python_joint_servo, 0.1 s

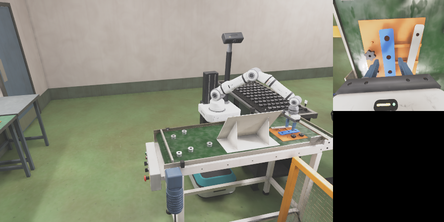R joints -35 48 72 0 60 -58, 601 382 64, 0 0 -100, -100 -5 0, 55. Torso joints 580. Base. Camera 1935 -857 932, -90 17 -41, 20 98 -3
arm.servo_j([-0.615, 0.834, 1.262, 0.001, 1.041, -1.006])
arm.gripper.move(0.055)
torso.move(0.580)
base.move(0.000, 0.000, 0.000)

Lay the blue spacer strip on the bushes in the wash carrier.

arm.servo_j([-0.614, 0.855, 1.274, 0.001, 1.008, -1.006])
arm.gripper.move(0.052)
